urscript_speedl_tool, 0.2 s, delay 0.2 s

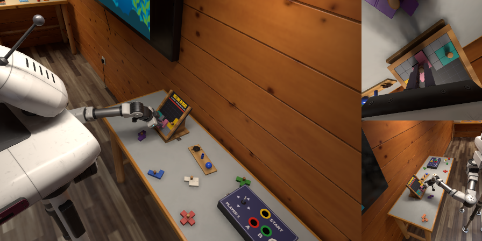R -46 920 1017, 51 75 43, -34 -28 90, 12. Base. Camera 1006, 5 66 75, 100 -8 0

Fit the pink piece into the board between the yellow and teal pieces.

speedl(in_tool([-0.003, -0.006, 0.026, 0.00, 0.00, 0.00]), a=5)
rq_move(254)
set_base([0.000, 0.000, 0.00])
